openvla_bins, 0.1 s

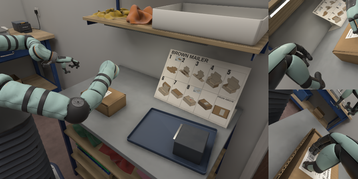R -200 34 974, -1 86 51, -75 -34 56, 27, tips 12 20 104, 18 59 105, 4 59 104. L -352 -109 1049, 32 72 61, -85 51 -15, 22, tips 13 -15 91, 13 -63 91, 5 -37 62. Base. Camera 1415, -1 -85 -52

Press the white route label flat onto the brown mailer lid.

129 124 126 128 128 128 83 128 128 128 128 128 128 128 128 128 128 128 128 128 128 128 73 128 128 128 128 128 128 128 128 128 128 128 128
